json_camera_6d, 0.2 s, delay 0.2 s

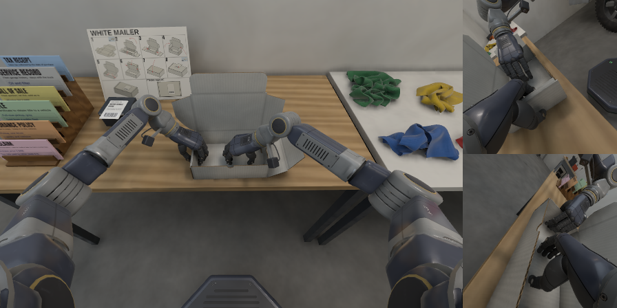R 31 27 717, 0 50 87, -100 -7 3, 52, tips 15 13 124, 21 80 125, 4 80 126, -12 81 121, -28 83 109. L -132 26 715, 3 71 70, -100 -1 6, 9, tips 15 -39 122, 20 -63 125, 4 -63 125, -12 -62 121, -27 -61 109. Base. Head 0 52. Camera 1376, 0 -62 -78
{"right": {"position": [0.031, 0.027, 0.717], "rotation": [-0.077, 0.866, -0.494, -0.997, -0.069, 0.034], "gripper": 0.052, "thumb": [0.015, 0.013, 0.124], "index": [0.021, 0.080, 0.125], "middle": [0.004, 0.080, 0.126], "ring": [-0.012, 0.081, 0.121], "little": [-0.028, 0.083, 0.109]}, "left": {"position": [-0.132, 0.026, 0.715], "rotation": [-0.049, 0.703, -0.710, -0.998, -0.013, 0.057], "gripper": 0.009, "thumb": [0.015, -0.039, 0.122], "index": [0.020, -0.063, 0.125], "middle": [0.004, -0.063, 0.125], "ring": [-0.012, -0.062, 0.121], "little": [-0.027, -0.061, 0.109]}, "base": [0.000, 0.000, 0.000], "head": [-0.001, 0.901]}

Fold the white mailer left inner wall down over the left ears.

{"right": {"position": [0.033, 0.039, 0.730], "rotation": [-0.071, 0.863, -0.500, -0.997, -0.055, 0.047], "gripper": 0.037, "thumb": [0.017, 0.018, 0.124], "index": [0.023, 0.079, 0.126], "middle": [0.004, 0.080, 0.126], "ring": [-0.012, 0.081, 0.121], "little": [-0.027, 0.083, 0.109]}, "left": {"position": [-0.136, 0.026, 0.716], "rotation": [-0.049, 0.700, -0.712, -0.998, -0.013, 0.056], "gripper": 0.000, "thumb": [0.017, -0.057, 0.115], "index": [0.020, -0.044, 0.117], "middle": [0.004, -0.056, 0.122], "ring": [-0.012, -0.060, 0.121], "little": [-0.027, -0.061, 0.109]}, "base": [0.000, 0.000, 0.000], "head": [-0.001, 0.901]}
